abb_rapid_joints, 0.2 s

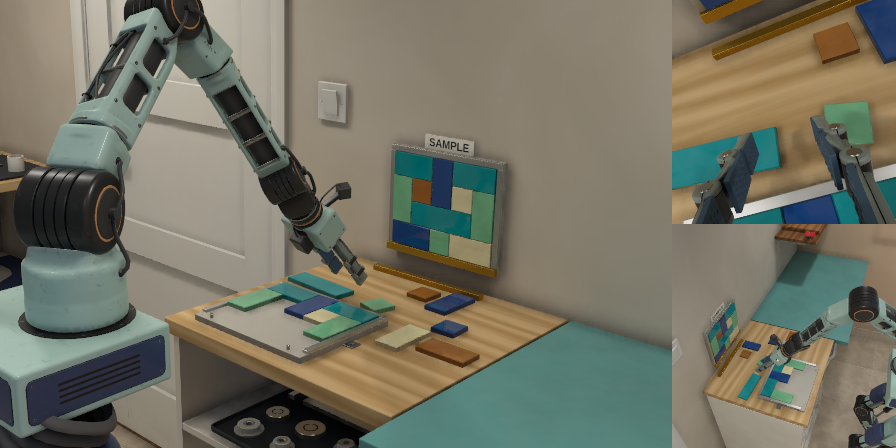R joints -28 46 -23 108 -28 -15 -127, 677 91 71, 66 4 -75, -4 -99 -10, 54. Torso joints 378. Base. Camera -573 -982 640, 72 63 -28, 66 -75 2
MoveAbsJ [-28.2,45.8,-23.1,108.5,-28.3,-15.2,-127.4], vmax, fine, tool0;
g_MoveTo 54.2;
Set_torso [377.7];
Set_base [0.0,0.0,0.0];

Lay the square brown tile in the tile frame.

MoveAbsJ [-18.5,48.4,-16.4,98.9,-36.0,-9.0,-126.5], vmax, fine, tool0;
